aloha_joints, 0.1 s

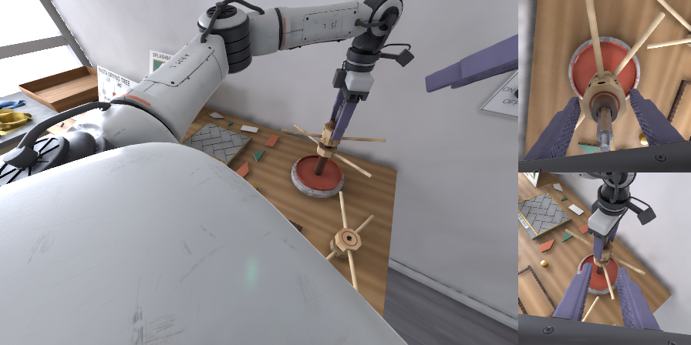R joints 102 15 -66 83 96 -74 5, 509 112 451, 26 65 -71, 93 -38 0, 37. L joints 103 36 -98 63 -80 94 -20, 582 289 240, 0 0 -100, -73 -69 0, 72. Torso joints 391. Base. Head 53 49. Camera 117 62 558, 40 53 -75, 80 -61 0
[1.799, 0.624, -1.715, 1.099, -1.399, 1.648, -0.344, 0.56, 1.786, 0.255, -1.143, 1.442, 1.673, -1.287, 0.083, 0.29, 0.391, 0.000, 0.000, 0.000, 0.920, 0.849]

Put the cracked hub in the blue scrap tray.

[1.798, 0.624, -1.715, 1.099, -1.399, 1.647, -0.344, 0.56, 1.786, 0.255, -1.143, 1.442, 1.673, -1.287, 0.083, 0.29, 0.391, 0.000, 0.000, 0.000, 0.919, 0.849]
